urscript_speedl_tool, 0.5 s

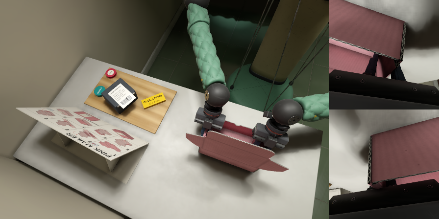R 93 849 297, -18 88 -43, 92 0 -39, 9. L 288 832 213, -29 86 -43, 92 12 -38, 29. Base. Camera 1671, -8 89 45, 100 9 0

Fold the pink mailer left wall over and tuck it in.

speedl(in_tool([0.000, -0.001, 0.001, 0.00, 0.00, 0.00]), a=5) # right
rq_move(255) # right
speedl(in_tool([-0.006, 0.014, -0.010, -0.19, 0.00, 0.12]), a=5) # left
rq_move(235) # left
set_base([0.000, 0.000, 0.000])
